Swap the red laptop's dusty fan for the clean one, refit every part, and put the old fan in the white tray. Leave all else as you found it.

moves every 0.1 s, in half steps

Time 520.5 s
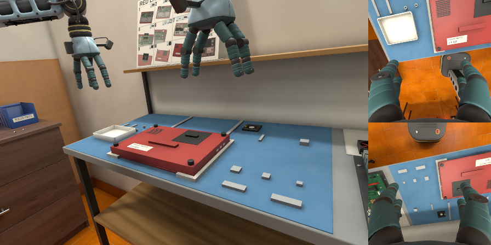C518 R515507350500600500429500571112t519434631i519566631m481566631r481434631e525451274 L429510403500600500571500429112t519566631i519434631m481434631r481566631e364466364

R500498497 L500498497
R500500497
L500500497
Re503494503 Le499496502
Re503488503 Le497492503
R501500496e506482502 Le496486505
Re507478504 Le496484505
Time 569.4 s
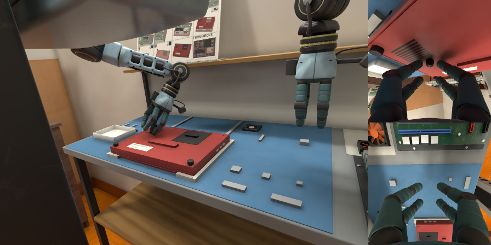C518 R566537349500600501443500418026t519479631i519521631m481521631r481479631e593449286 L465553414443578476539500408025t519521631i519480631m481480631r481520631e426479418

hold
hold
Lt500495500i500504500m500504500r500495500
hold
Lt500495500i500505500m500505500r500495500
Lt500495500i500505500m500505500r500495500
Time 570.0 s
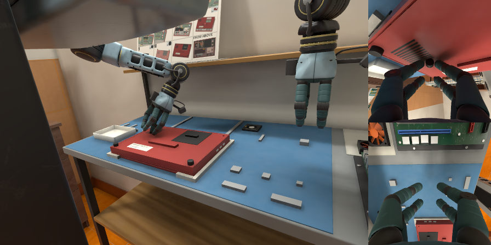C518 R565537349500600501443500418026t519479631i519521631m481521631r481479631e593449286 L464554414443578476538500408016t519516631i519483631m481483631r481516631e426479418

Lt500495500i500504500m500504500r500495500
Lt500495500i500505500m500505500r500495500
Lt500501500i500499500m500505500r500495500
Lr500495500
Li500500499m500505500r500495500
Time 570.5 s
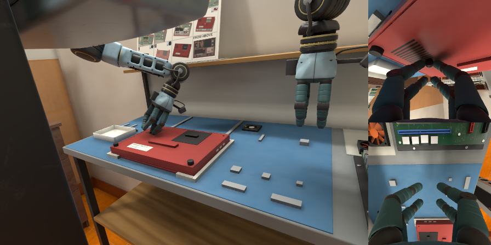C518 R565537349500600501443500418026t519479631i519521631m481521631r481479631e593449286 L465554414443578476538500408014t519514632i519484632m481490631r481509631e426479418

Lm500505500r500495500
hold
Lt500496499i500505499m500504498r500495498
Lt500490496i500513495m500511494r500488493
Lt500486494i500519492m500518490r500481489
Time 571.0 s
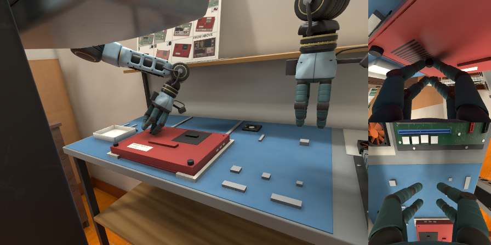C518 R565537349500600501443500418026t519479631i519521631m481521631r481479631e593449286 L464554414443578476538500408011t519513631i519486631m481493631r481505631e426479418

Li500519491m500518490
hold
Li500519491
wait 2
L498498499
L498494499501500498500
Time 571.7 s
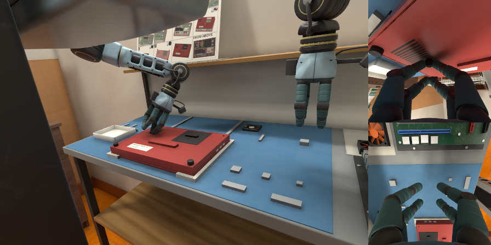C518 R565537349500600501443500418026t519479631i519521631m481521631r481479631e593449286 L464554414443578476538500408009t519511630i519486630m481494630r481505630e426479418

L497492497505500491500
L495490496508500481500
L492492494512500469500
L489494494516500461500
L489498494517500457500
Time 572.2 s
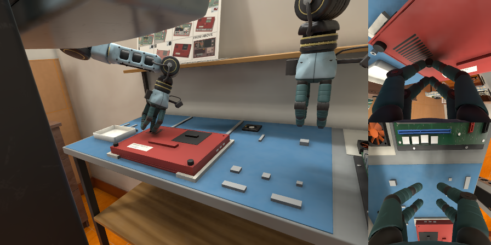C518 R565537349500600501443500418026t519479631i519521631m481521631r481479631e593449286 L464552413457589483538500408009t519511630i519486630m481494630r481505630e417476418

L490502497518500455500
L491504495519500454500
L491506495519500454500
L491508495517498457500
L493508496514500460500
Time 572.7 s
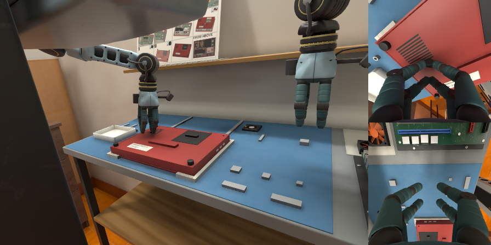C518 R565537349500600501443500418026t519479631i519521631m481521631r481479631e593449286 L463554413487599495538500408009t519511630i519486630m481494630r481505630e400472414

L494506495512500469500
L495502496508500478500
L497500497506500487500
hold
hold
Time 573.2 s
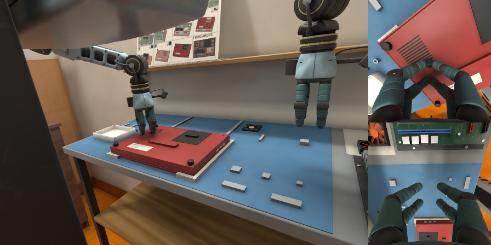C518 R565537349500600500443500418026t519479631i519521631m481521631r481479631e593449286 L463555413500600500538500408009t519511630i519486630m481494630r481505630e392469411

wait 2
L498502499
L498506499
hold
L500506497
hold
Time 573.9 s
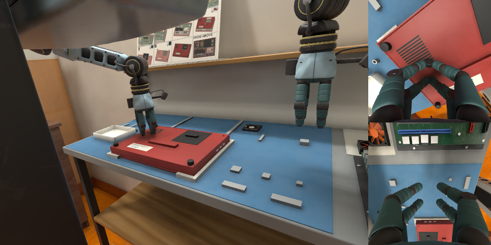C518 R565537349500600500443500418026t519479631i519521631m481521631r481479631e593449286 L463556413500600500538500408009t519511630i519486630m481494630r481505630e392469411

hold
L498502499
hold
hold
Lt500492497i500515494m500513494r500487493
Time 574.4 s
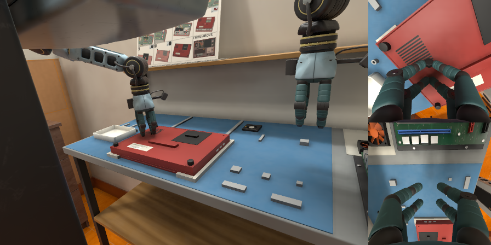C518 R565537349500600501443500418026t519479631i519521631m481521631r481479631e593449286 L463556413500600500538500408009t519512630i519487630m481494630r481505630e393470411

Lt500497499i500505498m500505498r500495498
Lt500501500i500499500m500499500r500501500
Lt500503500i500497500m500497500r500503500
Lt500505500i500495500m500495500r500505500
Lt500509500i500491500m500488500r500513500
Li500493500
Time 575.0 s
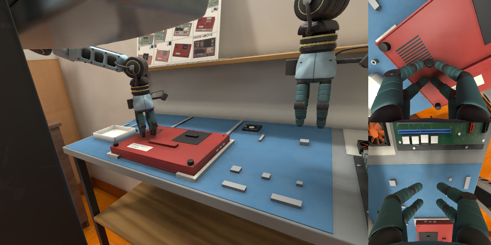C518 R565537349500600500443500418026t519479631i519521631m481521631r481479631e593449286 L463556413500600500538500408018t519516630i519482631m481490631r481509631e393470411

Lt500503500i500499500r500509500
Lm500496500r500505500
hold
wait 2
L501496498499500502500t500500501
L502494501498500506500
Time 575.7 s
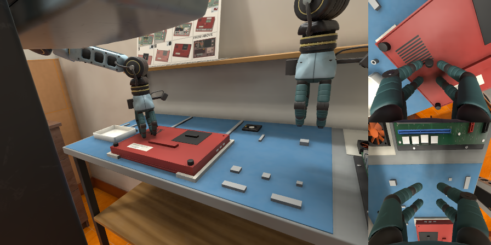C518 R565537349500600500443500418026t519479631i519521631m481521631r481479631e593449286 L463556413500600500538500408025t519521630i519480631m481480631r481521631e393470411

L503492503494500513500
L505490504489500522500
L506488502488500531500
L507488501484500539500
L507490501482500545500
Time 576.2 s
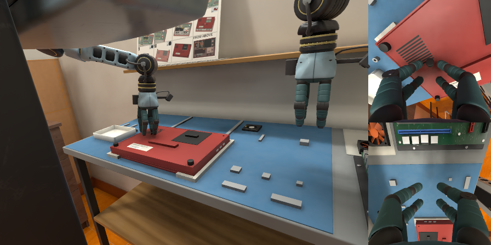C518 R565537349500600500443500418026t519479631i519521631m481521631r481479631e593449286 L463554413484598493538500408025t519521631i519480631m481480631r481521631e401472414

L509490502481500546500
L509492502481500546500
L510492500481500546500
L508494499481500546500
L510496500482500547500e600518504
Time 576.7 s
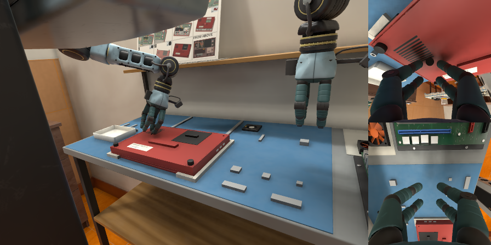C518 R565537349500600500443500418026t519479631i519521631m481521631r481479631e593449286 L464553414453586480539499408025t519521631i519480631m481480631r481521631e419477418

L509498502482500547500e607508502
L509500502483500543500e602500498
L507498504485502537500e590498494
L504500501490502528500e573498493
L503500500492500519500
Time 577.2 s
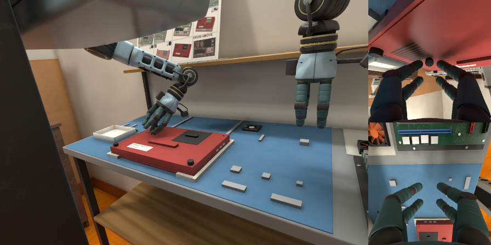C518 R566537349500600500443500418026t519479631i519521631m481521631r481479631e593449286 L465553414431566471539499408025t519521631i519480631m481480631r481521631e438478417

L502500501496500512500
L500500500
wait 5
L497500500
hold
hold
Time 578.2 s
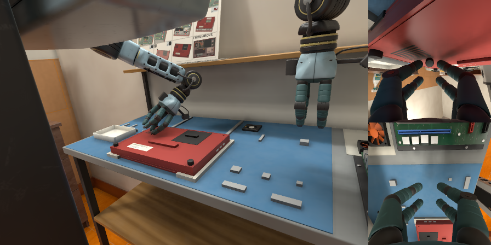C518 R565537349500600501443500418026t519479631i519521631m481521631r481479631e593449286 L466553414428562469539500408025t519521631i519480631m481480631r481521631e441479417

hold
hold
L497502497e507490501
Le509488502
L498502499501500498500
hold
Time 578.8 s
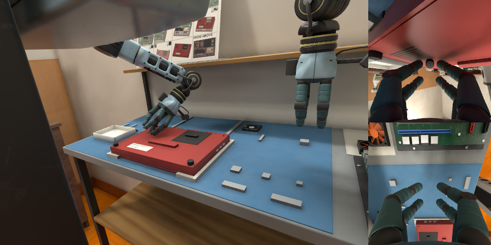C518 R566537349500600501443500418026t519479631i519521631m481521631r481479631e593449286 L465553414428562469539500408025t519521631i519480631m481480631r481521631e442477417

hold
hold
Lt500494500i500504501m500505500r500495500
hold
Lt500494499i500504500r500495500
Lt500494500i500505500m500505500r500495500
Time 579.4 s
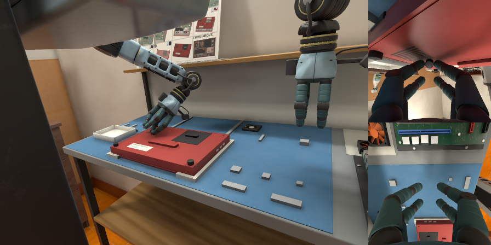C518 R566537349500600501443500418026t519479631i519521631m481521631r481479631e593449286 L466553414428562470539500408015t519515631i519484631m481484631r481516631e442477417

Lt500495500i500505500m500505500r500495500
Lt500501500i500501500r500495500
Lt500501499m500505500r500495500
Li500500499m500505500r500495500
Lm500505500r500495500
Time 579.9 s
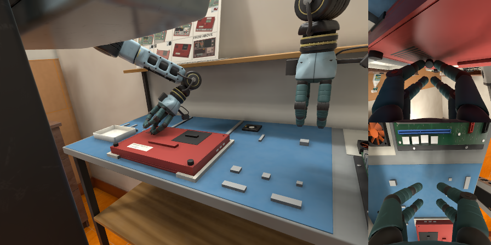C518 R565537349500600501443500418026t519479631i519521631m481521631r481479631e593449286 L466553414428562470539500408014t519514631i519484631m481491631r481509631e442477417

Lm500505500r500495500
Lt500498500i500504499m500502499r500497499
Lt500494497i500511496m500509495r500491495
Lt500489495i500518492m500515491r500484491
Lt500488494i500519491m500517490r500483490
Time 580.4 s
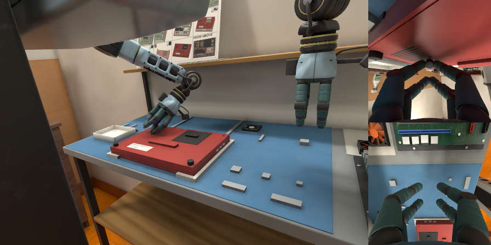C518 R565537349500600501443500418026t519479631i519521631m481521631r481479631e593449286 L466553414428562470539500408010t519513630i519486630m481494630r481505630e442477417

Lt500489496i500518492m500516491
hold
hold
L497494500501506496500e502482507
L496488499503514490500
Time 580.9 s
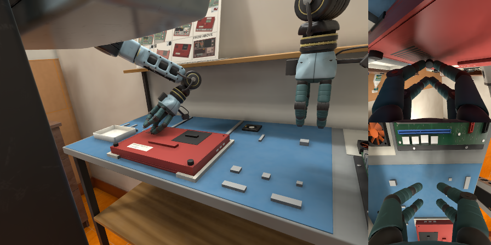C518 R565537349500600501443500418026t519479631i519521631m481521631r481479631e593449286 L466553414428563471537500407010t519512630i519486630m481494630r481505630e442477417

L493486502506524479500e476456519
L490484502507534469500
L488484508508546458500
L485484516508556449500
L481484533503562443500
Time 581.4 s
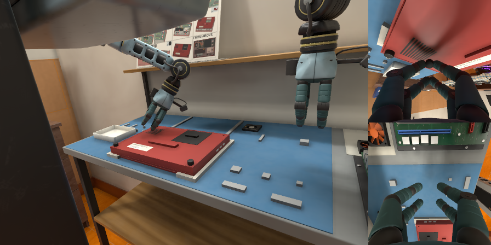C518 R566537349500600501443500418026t519479631i519521631m481521631r481479631e593449286 L464550417442581494509499400010t519512630i519486630m481494630r481505630e432467422

L477486554498566439500
L473490574491566438500
L469494588490566440500
L468498603486564445500
L466500612484558451500
